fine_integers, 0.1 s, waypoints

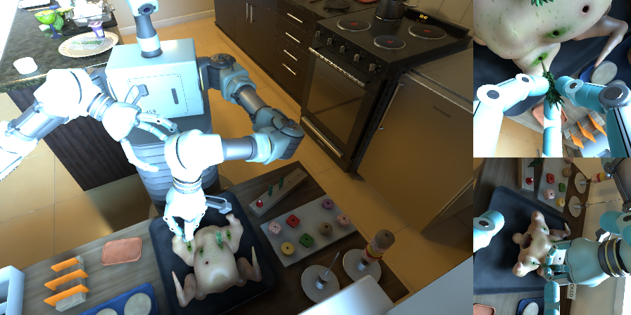R 397 41 281, 28 74 -62, 89 3 45, 100, tips 0 -58 147, 50 29 147, -50 29 147. L 556 60 136, 21 -20 -96, 97 16 18, 9, tips 0 12 146, 11 -6 146, -11 -6 146. Base. Camera 883 160 739, -67 7 -74, 15 99 -4
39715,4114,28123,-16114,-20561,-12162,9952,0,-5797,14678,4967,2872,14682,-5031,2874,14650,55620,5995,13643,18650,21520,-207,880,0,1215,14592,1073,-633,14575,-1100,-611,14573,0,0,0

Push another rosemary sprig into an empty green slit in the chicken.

39730,4066,28122,-16102,-20530,-12176,9950,0,-5863,14662,5002,2883,14680,-5068,2883,14649,55705,5976,12065,18505,21443,-426,0,0,487,14244,59,-77,13984,-62,11,13989,32,-54,-5
